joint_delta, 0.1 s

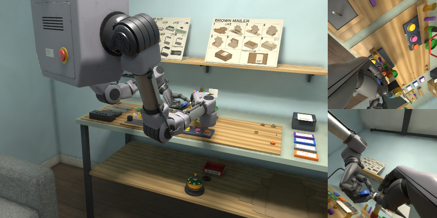R joints 18 -6 80 88 -48 -82, 625 6 974, 54 70 -47, 35 33 88, 8, tips 15 37 123, 22 60 124, 5 60 124, -11 40 64, -27 38 58. L joints 31 -4 74 42 -81 118, 654 61 957, 41 -91 -2, 1 -1 100, 0, tips 16 -39 123, 21 -51 125, 5 -53 125, -12 -42 59, -28 -39 53. Torso joints 591. Base. Camera -492 -821 1377, 70 65 -30, 68 -73 2

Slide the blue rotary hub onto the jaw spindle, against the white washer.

R512478491462438477511t500493502i500504501m500503502r500500502l500500502 L500500500500500500501t500498500i500503500m500502499r500500500l500500500 B500500500
